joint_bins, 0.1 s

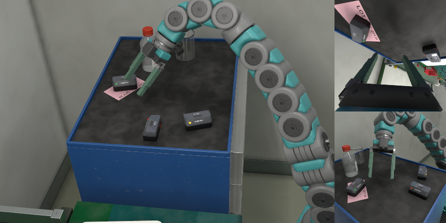R joints -16 9 11 6 15 34 -60, 655 121 927, 37 56 -74, -90 41 -14, 72. Torso joints 196. Camera -107 965 1686, 48 -63 -61, -82 -56 -7

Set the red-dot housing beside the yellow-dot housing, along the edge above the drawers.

125 127 129 129 131 129 118 230 128
